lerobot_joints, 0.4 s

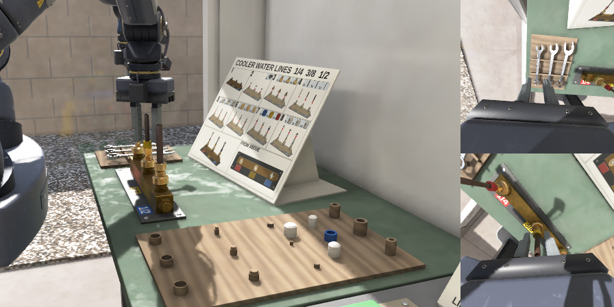R joints -37 60 17 85 -34 57 17, 381 155 904, 0 0 -100, 82 -58 0, 29. L joints 34 24 -1 89 -20 57 -26, 409 492 949, -1 0 -100, 0 -100 0, 24. Torso joints 529. Base. Camera 195 -843 1131, 34 91 -26, 94 -35 1
{"right_j1.pos": -36.7, "right_j2.pos": 60.3, "right_j3.pos": 16.9, "right_j4.pos": 84.9, "right_j5.pos": -34.3, "right_j6.pos": 57.1, "right_j7.pos": 16.6, "right_grip.pos": 27, "left_j1.pos": 34.0, "left_j2.pos": 23.7, "left_j3.pos": -0.7, "left_j4.pos": 89.4, "left_j5.pos": -19.5, "left_j6.pos": 56.9, "left_j7.pos": -25.5, "left_grip.pos": 22, "t1.pos": 529.5, "forward.pos": 0.0, "left.pos": 0.0, "turn_left.pos": 0.0}

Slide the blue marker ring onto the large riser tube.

{"right_j1.pos": -36.5, "right_j2.pos": 52.9, "right_j3.pos": 20.3, "right_j4.pos": 81.8, "right_j5.pos": -31.1, "right_j6.pos": 67.3, "right_j7.pos": 16.2, "right_grip.pos": 27, "left_j1.pos": 34.0, "left_j2.pos": 23.7, "left_j3.pos": -0.7, "left_j4.pos": 89.4, "left_j5.pos": -19.5, "left_j6.pos": 56.9, "left_j7.pos": -25.5, "left_grip.pos": 22, "t1.pos": 529.2, "forward.pos": 0.0, "left.pos": -0.1, "turn_left.pos": 0.0}
